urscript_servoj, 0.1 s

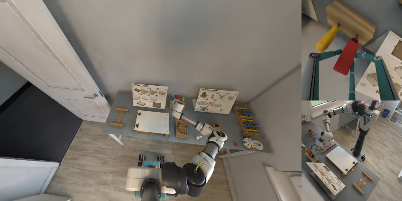R joints 60 49 -81 104 19 -61 -15, 754 -238 1021, 76 -4 -65, 6 100 0, 35, tips 0 -42 199, 12 9 199, -12 9 199. Torso joints 470. Base. Camera 50 -5 1984, 57 4 -82, 6 -100 0
servoj([1.0510, 0.8528, -1.4067, 1.8108, 0.3381, -1.0574, -0.2653])
rq_move(204)
set_thumb([0.000, -0.042, 0.199])
set_index([0.012, 0.009, 0.199])
set_middle([-0.012, 0.009, 0.199])
set_torso([0.470])
set_base([0.000, 0.000, 0.0000])

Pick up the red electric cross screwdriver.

servoj([1.0509, 0.8533, -1.4066, 1.8123, 0.3376, -1.0583, -0.2649])
rq_move(237)
set_thumb([0.000, -0.015, 0.193])
set_index([-0.010, -0.011, 0.188])
set_middle([0.010, -0.011, 0.187])
set_base([0.000, 0.000, -0.0001])
